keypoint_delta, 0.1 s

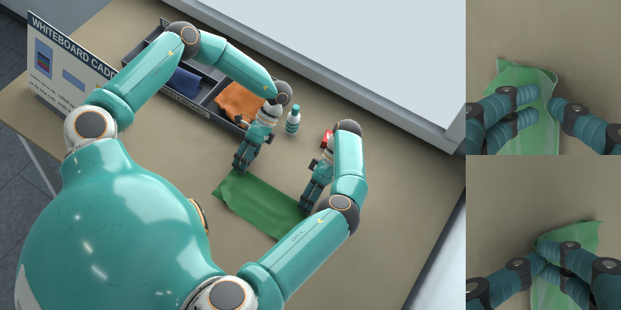R 232 1237 606, -37 77 -52, -46 -64 -61, 0, tips 0 -7 144, 12 3 145, -12 3 145. L 60 1236 730, -39 76 -52, 46 65 61, 7, tips 0 13 144, 12 -12 146, -12 -11 146. Base. Camera 1264, 2 85 53, 100 -3 0

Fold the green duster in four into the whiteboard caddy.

R500500500502503503498497497t500522487i500483491m500483490 L500500500504506505496495495t500504500i500496501m500495501 B500500500
